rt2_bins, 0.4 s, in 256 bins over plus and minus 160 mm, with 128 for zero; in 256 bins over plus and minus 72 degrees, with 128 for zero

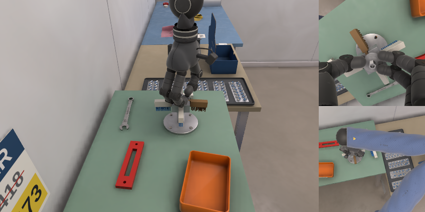R 558 -439 979, 0 0 -100, 82 58 0, 20, tips 0 -22 158, 15 20 160, -15 21 160. Base. Camera 767 70 1360, -20 -78 -59, -96 29 -5

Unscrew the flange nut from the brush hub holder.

0 132 130 128 128 129 68 221 128 128 128 128 128 128 128 128 128 128 128 128
